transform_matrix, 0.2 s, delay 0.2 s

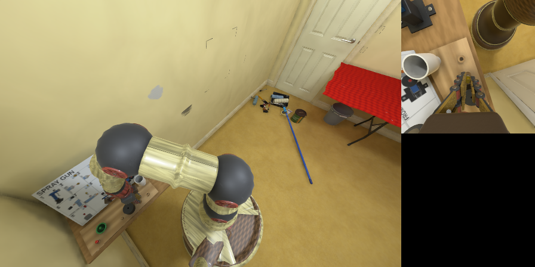R 423 212 66, 1 0 -100, -93 36 -1, 10. Base. Camera 23 137 958, 37 -47 -80, -78 -62 0
matrix: -0.357 -0.934 0.010 0.423 -0.934 0.357 0.005 0.212 -0.008 -0.007 -1.000 0.066; gripper: 0.010
base: 0.000 0.000 0.000

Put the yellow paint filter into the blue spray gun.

matrix: -0.357 -0.934 0.006 0.424 -0.934 0.357 0.003 0.212 -0.006 -0.005 -1.000 0.085; gripper: 0.006
